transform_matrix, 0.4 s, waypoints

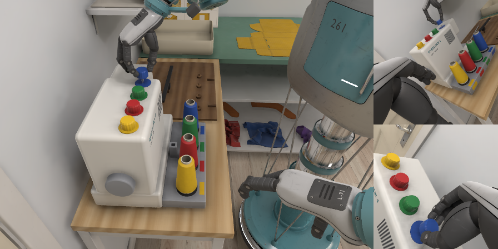R 587 -190 307, 1 -1 -100, 100 4 1, 22, tips 15 26 124, 21 63 126, 4 64 126. L 497 237 254, -4 -27 -96, -52 83 -21, 96, tips 15 12 123, 21 -106 124, 4 -106 125. Base. Camera 722 368 624, -31 -68 -66, -91 42 0
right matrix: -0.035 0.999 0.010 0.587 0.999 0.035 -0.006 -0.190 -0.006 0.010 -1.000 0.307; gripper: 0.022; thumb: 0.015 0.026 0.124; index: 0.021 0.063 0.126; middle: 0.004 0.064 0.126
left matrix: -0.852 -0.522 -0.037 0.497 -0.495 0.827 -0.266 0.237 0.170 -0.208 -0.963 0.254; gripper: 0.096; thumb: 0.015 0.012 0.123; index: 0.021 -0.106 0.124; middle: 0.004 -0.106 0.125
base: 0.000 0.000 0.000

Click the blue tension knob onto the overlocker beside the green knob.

right matrix: -0.036 0.999 0.011 0.588 0.999 0.036 -0.005 -0.189 -0.006 0.010 -1.000 0.296; gripper: 0.007; thumb: 0.017 0.046 0.119; index: 0.020 0.050 0.121; middle: 0.004 0.056 0.122
